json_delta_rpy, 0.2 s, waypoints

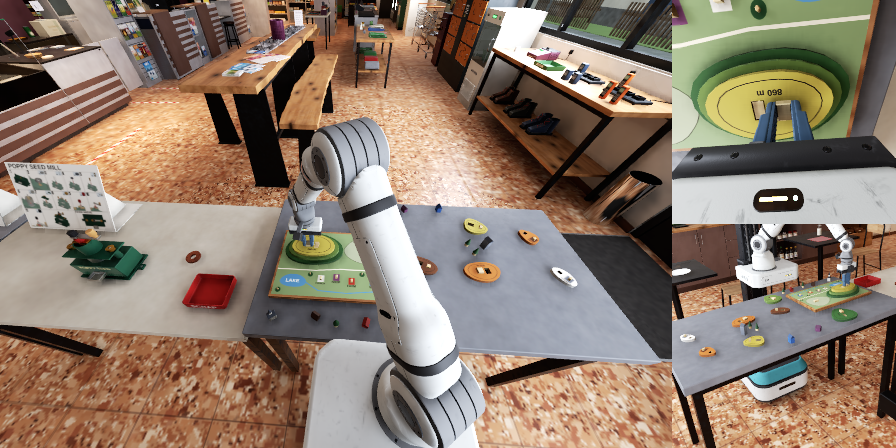R 508 307 67, 0 0 -100, -3 100 0, 17. Base. Camera 2 157 746, 67 6 -74, 9 -100 0

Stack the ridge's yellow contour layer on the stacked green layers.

{"arm": {"position": {"x": 0.1, "y": 0.1, "z": -0.3}, "rotation": {"roll": 0.0, "pitch": 0.1, "yaw": 0.0}, "grip": 0.29}, "base": {"forward": 0.1, "left": 0.0, "turn_left": 0.0}}
